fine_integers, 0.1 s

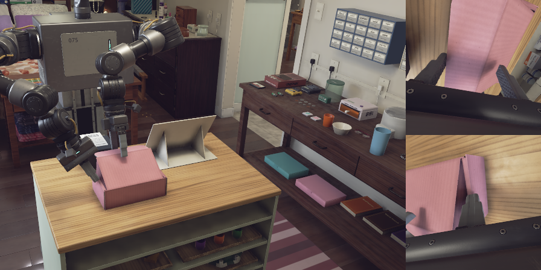R 620 -163 80, 20 45 -87, 10 -89 -44, 0. L 560 -62 124, 31 0 -95, 95 0 31, 88. Base. Camera 1722 -447 771, -77 47 -43, 49 87 7
61993,-16293,7952,-26544,-644,-2994,0,56034,-6214,12436,20479,20487,3281,8801,0,0,0

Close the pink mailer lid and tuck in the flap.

61977,-16398,6480,-26737,-626,-2850,0,57086,-6244,12360,20442,20541,3285,8501,1,-1,6
